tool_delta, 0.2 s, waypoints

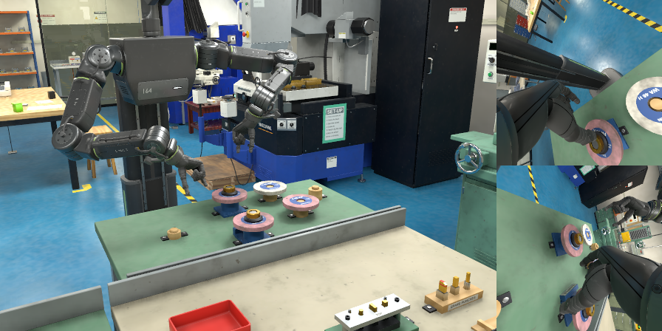R -176 502 1394, 33 92 -23, 58 0 81, 50, tips 12 -4 104, 13 82 105, 5 36 62, -9 34 55, -18 33 50. L -25 449 1634, -9 93 -36, 65 -21 -73, 38, tips 13 -5 105, 12 -74 106, 5 -36 62, -8 -33 55, -18 -33 50. Base. Camera 1498, -1 30 95, 100 2 0

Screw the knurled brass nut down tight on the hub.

R500500500500500500501t500500500i500500500m500500499r500500500l500500500 L502501496500499502500t500500500i500500500m500500500r500499501l500500499 B500500500
